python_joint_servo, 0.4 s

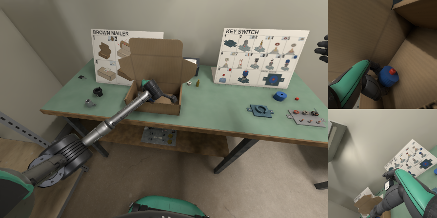R joints 5 39 36 117 -83 59 -127, 476 -334 1172, 33 94 -3, 94 -33 -3, 96, tips 15 -12 123, 21 106 124, 4 106 125, -13 107 122, -28 104 102. L joints 40 20 -43 87 -11 -78 31, 611 186 831, 13 47 -88, -99 1 -14, 29, tips 15 -25 124, 23 -68 125, 6 -69 124, -10 -43 56, -22 -42 51. Torso joints 261. Base. Head 9 43. Camera 127 12 1310, 64 11 -76, 15 -99 -2
right.servo_j([0.093, 0.679, 0.630, 2.035, -1.446, 1.036, -2.208])
right.gripper.move(0.096)
right.move_thumb(0.015, -0.012, 0.123)
right.move_index(0.021, 0.106, 0.124)
right.move_middle(0.004, 0.106, 0.125)
right.move_ring(-0.013, 0.107, 0.122)
right.move_little(-0.028, 0.104, 0.102)
left.servo_j([0.701, 0.349, -0.745, 1.518, -0.190, -1.370, 0.544])
left.gripper.move(0.029)
left.move_thumb(0.015, -0.025, 0.124)
left.move_index(0.023, -0.068, 0.125)
left.move_middle(0.006, -0.069, 0.124)
left.move_ring(-0.010, -0.043, 0.056)
left.move_little(-0.022, -0.042, 0.051)
torso.move(0.261)
base.move(0.000, 0.000, 0.000)
head.move(0.149, 0.759)

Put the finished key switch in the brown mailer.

right.servo_j([0.092, 0.678, 0.631, 2.036, -1.446, 1.037, -2.209])
left.servo_j([0.701, 0.350, -0.741, 1.527, -0.187, -1.378, 0.538])
left.gripper.move(0.014)
left.move_thumb(0.015, -0.045, 0.118)
left.move_index(0.023, -0.060, 0.123)
left.move_middle(0.005, -0.057, 0.120)
left.move_little(-0.021, -0.041, 0.051)
head.move(0.147, 0.759)
